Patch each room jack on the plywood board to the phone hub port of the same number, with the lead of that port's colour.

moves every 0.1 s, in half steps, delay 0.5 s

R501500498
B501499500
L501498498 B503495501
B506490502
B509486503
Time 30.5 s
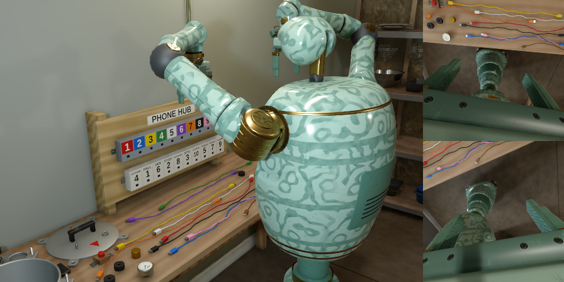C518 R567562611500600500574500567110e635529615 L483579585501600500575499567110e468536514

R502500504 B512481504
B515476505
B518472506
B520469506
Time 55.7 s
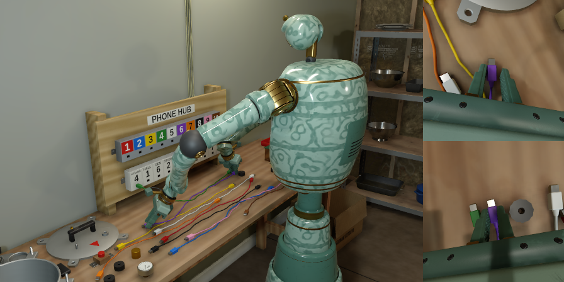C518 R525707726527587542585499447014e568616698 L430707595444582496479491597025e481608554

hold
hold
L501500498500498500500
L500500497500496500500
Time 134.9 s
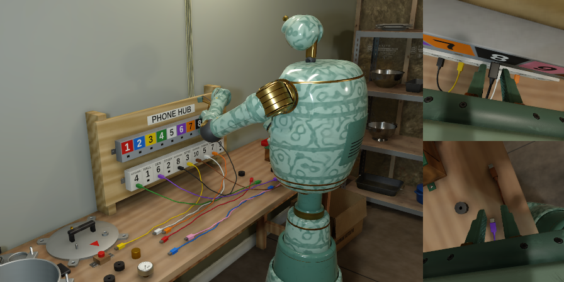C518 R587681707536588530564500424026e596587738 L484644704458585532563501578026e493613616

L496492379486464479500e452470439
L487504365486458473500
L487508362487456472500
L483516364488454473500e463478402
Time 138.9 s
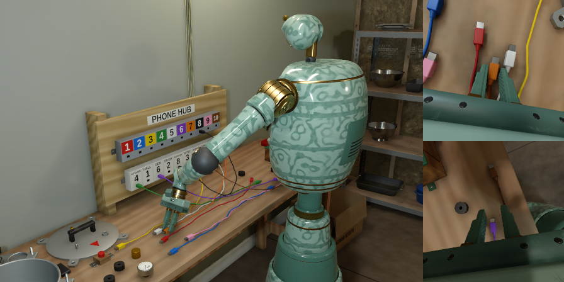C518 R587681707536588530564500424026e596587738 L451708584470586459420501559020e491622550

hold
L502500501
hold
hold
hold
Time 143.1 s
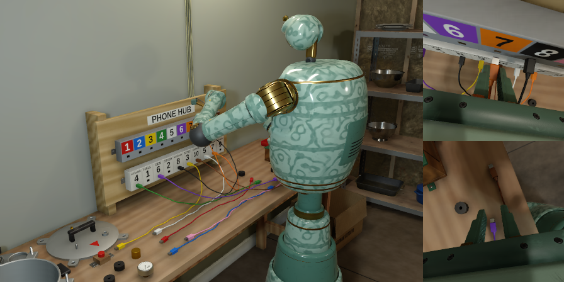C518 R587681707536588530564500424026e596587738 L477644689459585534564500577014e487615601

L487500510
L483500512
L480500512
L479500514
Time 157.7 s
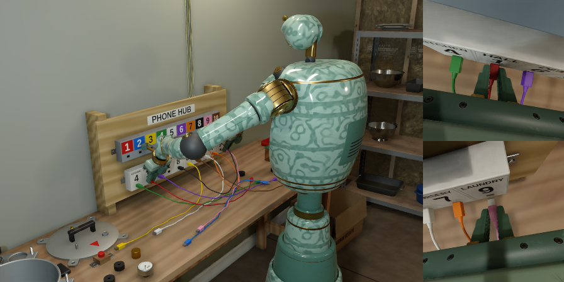C518 R511678733461585534564499577014e583582731 L428679639461586534564499577014e482612558

R487502513
R485502516
R483502518
R479502519
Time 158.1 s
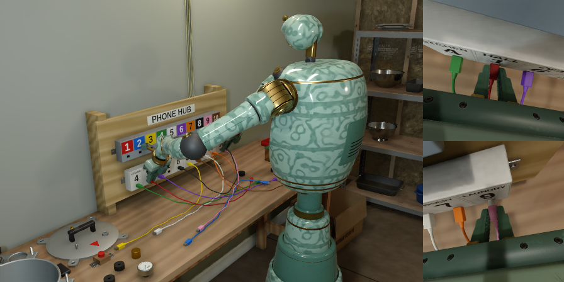C518 R510678734461585535565499576014e583583731 L428679639461586534564499577014e482612558

R477502523
R476502524
R476502524
hold
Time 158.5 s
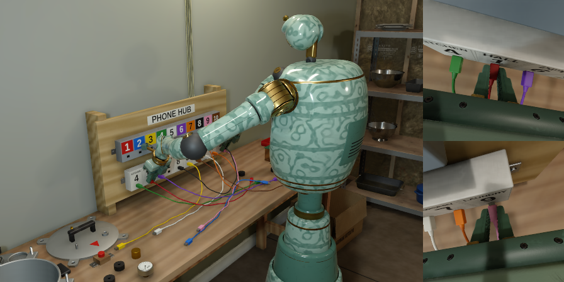C518 R509678735462586534565499576014e582583730 L428679639461585534564499577014e482612558

hold
R491502511
R502502501
R503502500
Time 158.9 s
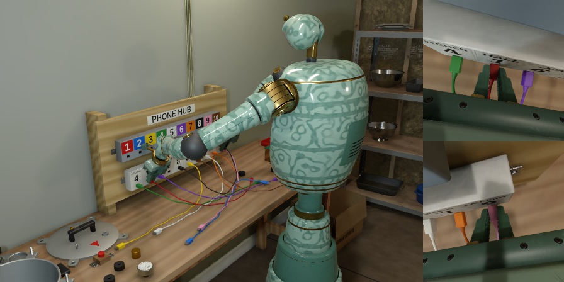C518 R508677735463587533565499576014e581583730 L428679639461585534564499577014e482612558

R501502498503500502500
hold
hold
R502502497
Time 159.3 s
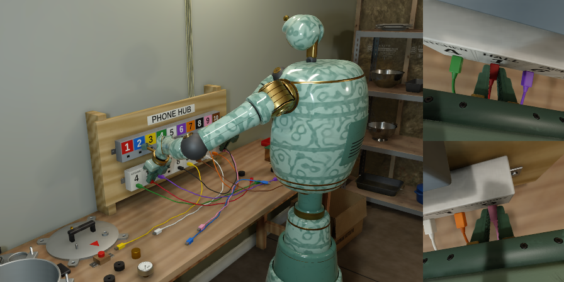C518 R508677735462586533565499576014e582583730 L428679639461585534564499577014e482612558

R505502497
hold
hold
R501498498500500500500
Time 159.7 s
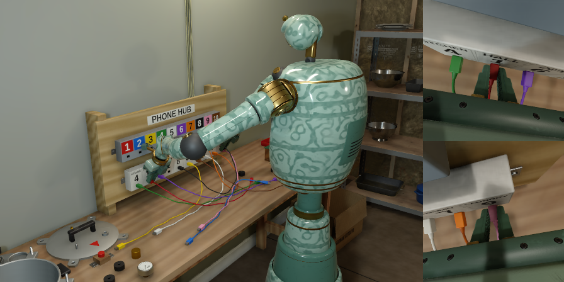C518 R508678735461585535565498576014e582583730 L428679639461586534564499577014e482612558

hold
hold
hold
R504498498500500500512
hold
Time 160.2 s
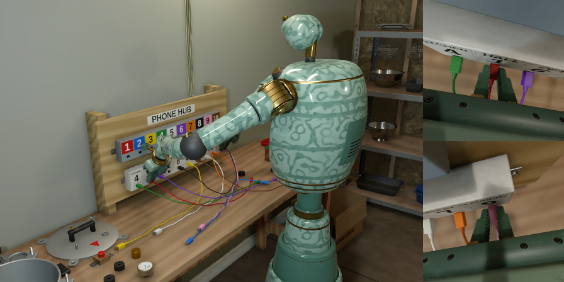C518 R508678735461585535565498576014e582583730 L428679639461586534564499577014e482612558

hold
hold
R505494497
R512488492
R522478485500502500500
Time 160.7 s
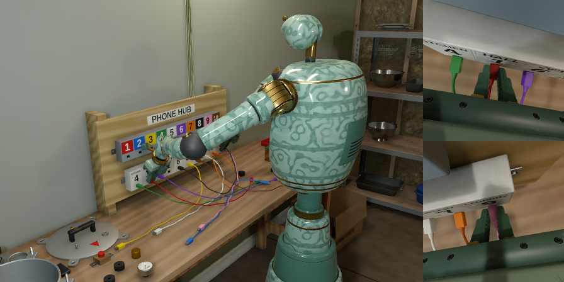C518 R509678735461585535565498576026e582583730 L428679639461586534564499577014e482612558

R538460474497506498500
R555456470493514492500
R569474471487526487500
R582494474481540482500
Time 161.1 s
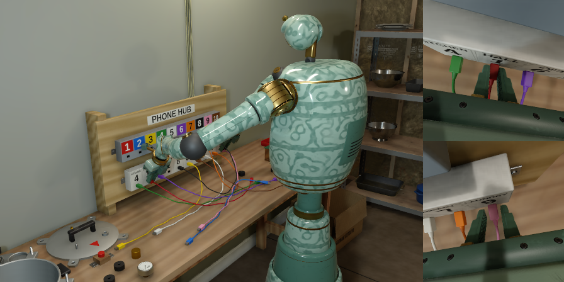C518 R509677735461585535565498576026e583582731 L428679639461586534564499577014e482612558

R595502474475550480500
R606506472471554482500
R615508474473558486500
R620514478479562491500e578526534
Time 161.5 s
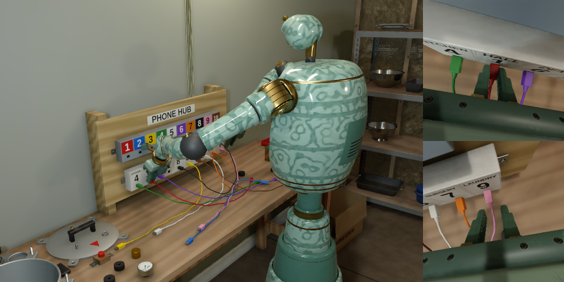C518 R520670729469589534572499569026e587574734 L428679639461586534564499577014e482612558

R623518483487566494500e589538533
R626522490492566497500e587532526
R626524493498566499500
R626524493504566498500
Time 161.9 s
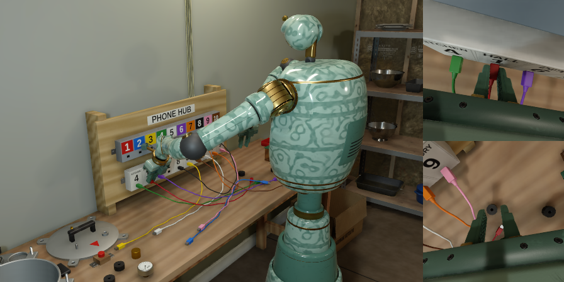C518 R541671724491597524593500537026e596573738 L428679639461586534564499577014e482612558

R623524496510564497500
R621526496515564494500
R615530497516562490500
R602534497517558488500
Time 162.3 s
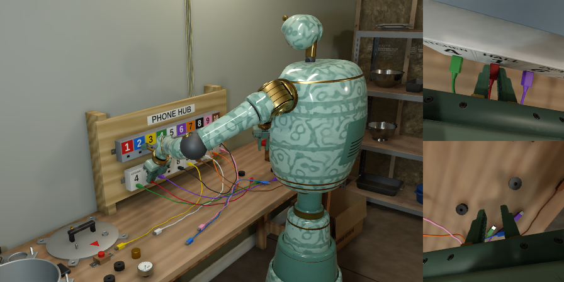C518 R567676722502598519599499490026e614580744 L428679639461586534564499577014e482612558

R581542495518552484500
R559548493519542482500
R541544494517532482500
R528536494511524486500
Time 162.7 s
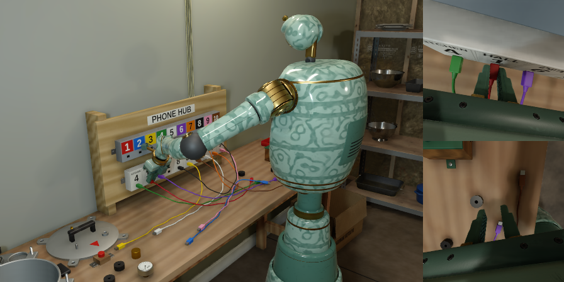C518 R592682721516596524584500446026e628586745 L428679639461586534564499577014e482612558

R517524495507514491500
R510512497504508495500
R506504499
hold
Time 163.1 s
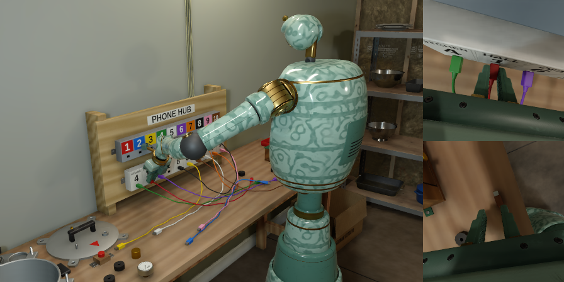C518 R606691720535589528562500422026e625595743 L428679639461586534564499577014e482612558

hold
R504506501500498500505
R506516505500496500500
R508530506500492500500
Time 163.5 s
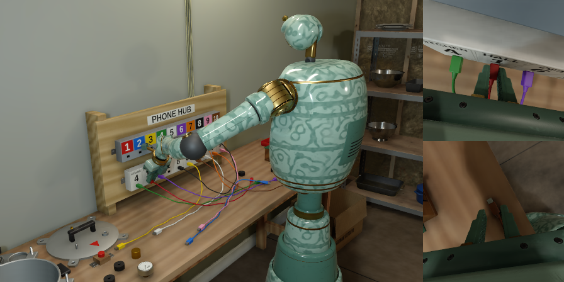C518 R608695720541587528556500417026e623599742 L428679639461586534564499577014e482612558

R509536507500492500500
R508534503
R504530501500498500500
R503524500
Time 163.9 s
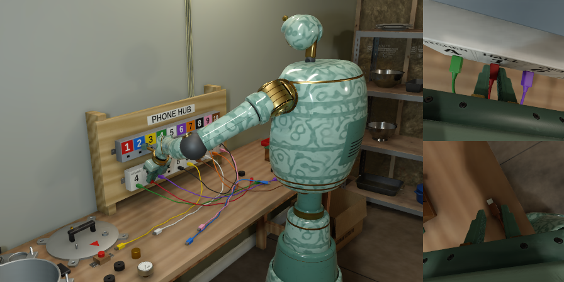C518 R608697721541587529557500418031e623599742 L428679639461586534564499577014e482612558

R501518498
R501510498
hold
hold
